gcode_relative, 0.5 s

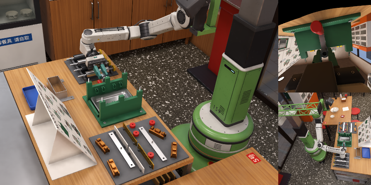R 695 -172 923, -1 97 -26, -100 -1 0, 24. Base. Camera 1269 1171 1953, -40 -68 -61, -88 47 6

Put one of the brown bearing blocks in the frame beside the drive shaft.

G91 G1 X0.0 Y0.0 Z0.0 A0.0 B0.0 C0.0 S40.4
M100 (base) 0.1 -0.1 -0.1
